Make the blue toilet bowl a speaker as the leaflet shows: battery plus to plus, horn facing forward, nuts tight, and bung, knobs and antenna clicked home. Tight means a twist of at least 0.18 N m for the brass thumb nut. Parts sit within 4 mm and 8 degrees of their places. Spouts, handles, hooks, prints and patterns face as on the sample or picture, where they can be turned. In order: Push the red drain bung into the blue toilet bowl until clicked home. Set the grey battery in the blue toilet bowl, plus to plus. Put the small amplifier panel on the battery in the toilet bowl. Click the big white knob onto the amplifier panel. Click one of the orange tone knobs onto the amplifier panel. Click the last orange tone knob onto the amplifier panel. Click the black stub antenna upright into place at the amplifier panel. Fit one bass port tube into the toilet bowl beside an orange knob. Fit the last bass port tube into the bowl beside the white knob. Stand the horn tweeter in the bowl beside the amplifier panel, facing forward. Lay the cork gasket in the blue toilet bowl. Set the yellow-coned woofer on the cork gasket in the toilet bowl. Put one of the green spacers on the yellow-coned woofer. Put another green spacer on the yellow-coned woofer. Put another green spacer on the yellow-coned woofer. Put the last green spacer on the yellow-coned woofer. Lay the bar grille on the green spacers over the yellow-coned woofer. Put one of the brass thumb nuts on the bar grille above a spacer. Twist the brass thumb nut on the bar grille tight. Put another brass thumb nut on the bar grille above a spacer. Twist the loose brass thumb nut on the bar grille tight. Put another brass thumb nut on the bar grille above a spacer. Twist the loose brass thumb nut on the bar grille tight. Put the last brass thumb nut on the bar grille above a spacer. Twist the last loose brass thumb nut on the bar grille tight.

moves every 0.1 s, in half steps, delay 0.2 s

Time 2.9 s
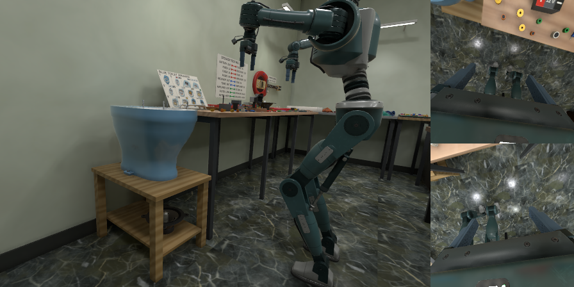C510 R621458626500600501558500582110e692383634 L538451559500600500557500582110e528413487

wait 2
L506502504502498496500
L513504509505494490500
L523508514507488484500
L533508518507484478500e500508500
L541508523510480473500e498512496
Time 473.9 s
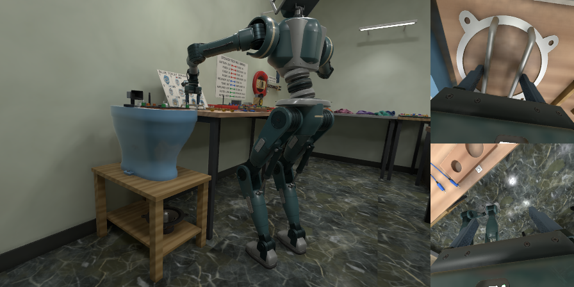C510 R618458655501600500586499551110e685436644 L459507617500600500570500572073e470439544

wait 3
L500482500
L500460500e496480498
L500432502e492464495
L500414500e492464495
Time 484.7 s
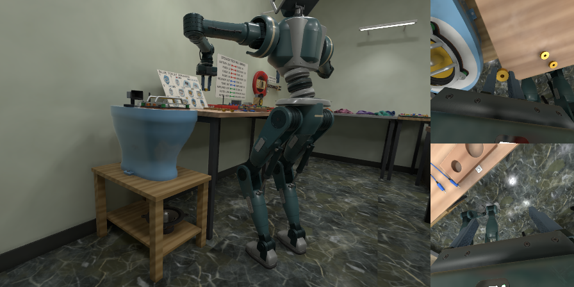C510 R618458655501600500586499551110e686435644 L478480566500600500592500539023e472421491

L399490449500480500500
L399496449500480502500
L401500449498480502500
L399502447498480502500
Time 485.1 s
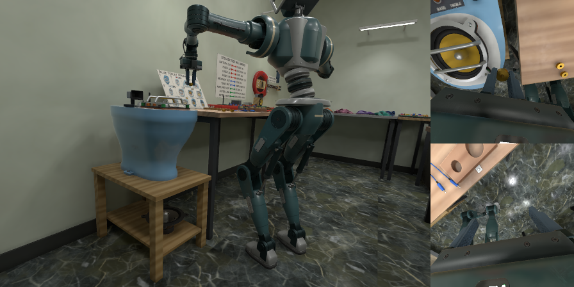C510 R618458655501600500586499551110e686435644 L457477555500600501584499554023e477418483

L399502447500480500500
L399500449500480502500
L399502451500480502500
L399504451500480502500
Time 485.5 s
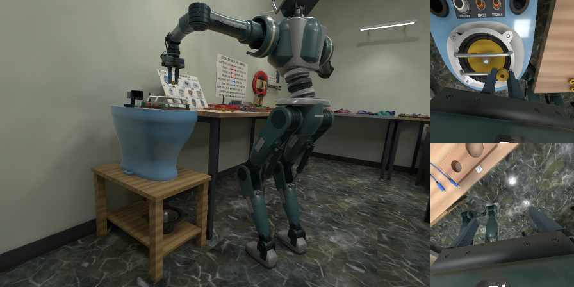C510 R618458655500600500586499551110e686435644 L435477543500600500575500566023e477418482

L401508449500480502500
L405516452500480502500
L422526461500482502500
L446536474498486502500
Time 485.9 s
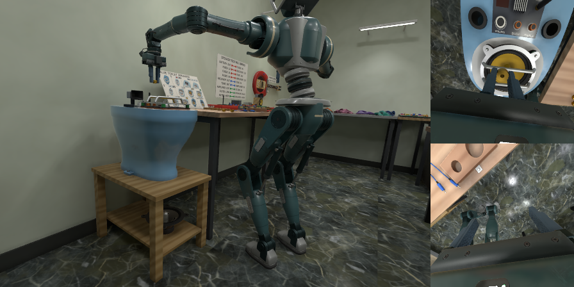C510 R618458655500600500586499551110e686435644 L413479532500600501565499576023e474420488

L471540488498492502500
L490540497
L500538502500500500500
L502532502
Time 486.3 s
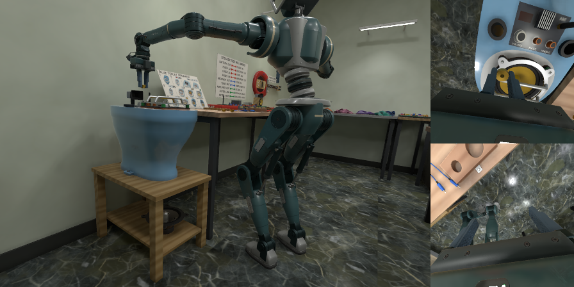C510 R618458655501600500586499551110e686435644 L406487529499600500559501581023e471423493

L500520500
L500506500
hold
hold
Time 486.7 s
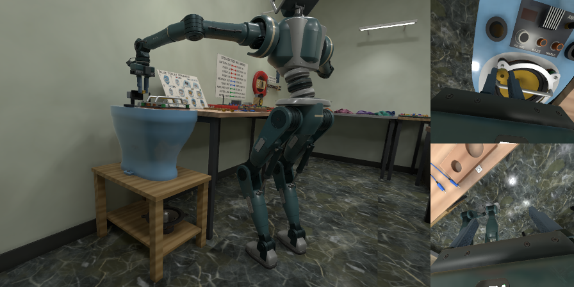C510 R618458655501600500586499551110e686435644 L406491529500600500559500581023e471424494

hold
L502516500
L502530498
L502534498502500500500
L502530500
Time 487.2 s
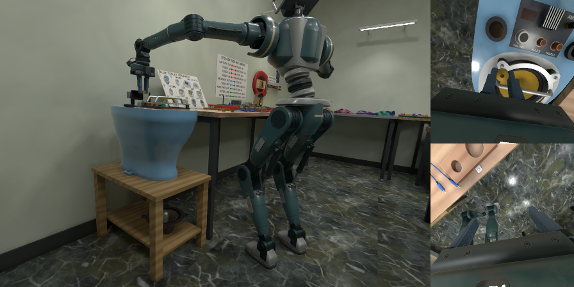C510 R618458655501600500586499551110e686435644 L406493529500600500559500581023e471425495

L500524500
L500520500
hold
hold
